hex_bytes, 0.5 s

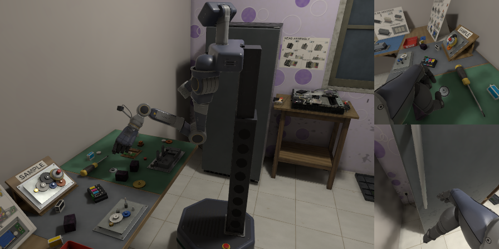R 179 598 2130, -32 85 43, 80 0 60, 96, tips 15 -12 123, 21 106 124, 4 106 125, -13 107 122, -28 104 102. L -335 634 1115, -43 90 12, 23 -2 97, 13, tips 17 -27 107, 17 -67 108, 7 -43 74, -10 -40 66, -21 -39 60. Base. Camera 733, 0 40 92, 100 -1 0

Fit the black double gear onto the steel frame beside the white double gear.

800800800800800800000800800800800800800800800800800800800800800800A34D1194368785CB2ADBF800800800800800800800800800800800800800800800800800800
